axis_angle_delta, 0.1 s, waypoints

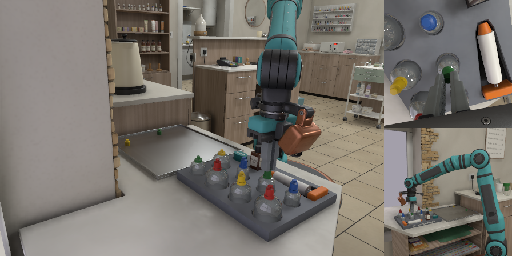R 479 509 809, 0 0 -100, -99 -12 0, 9. Camera 903 1016 1096, -38 -87 -30, -92 40 2

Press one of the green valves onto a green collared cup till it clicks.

position: 0.1 0.2 0.4; rotation: 0.55 -0.09 0.83 0.2; gripper: 0.0
